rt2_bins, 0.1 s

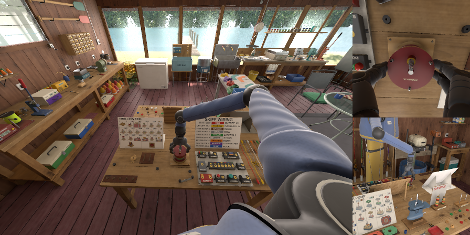R 671 -281 89, 0 0 -100, 41 91 0, 104, tips 0 -65 177, 15 60 178, -15 62 178. Base. Camera 137 -39 937, 72 -28 -63, -37 -93 0

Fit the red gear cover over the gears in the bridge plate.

0 128 128 129 128 128 128 107 128 121 128 128 133 128 128 133 128 128 128 128
